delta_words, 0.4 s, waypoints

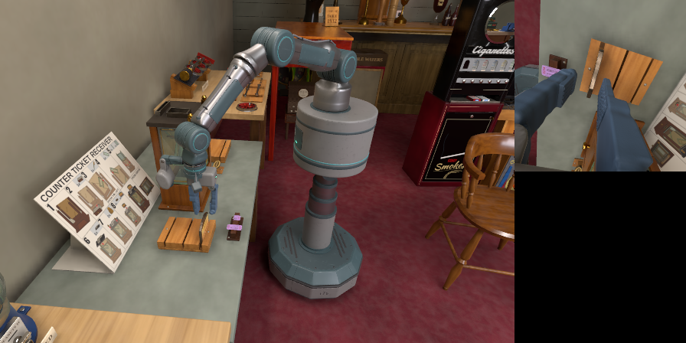R -172 615 772, -1 100 0, -100 0 9, 35. Base. Camera 743, 1 52 85, 100 -2 0

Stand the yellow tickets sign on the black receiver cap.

R right 7 down 52 tipleft 1 B500500500
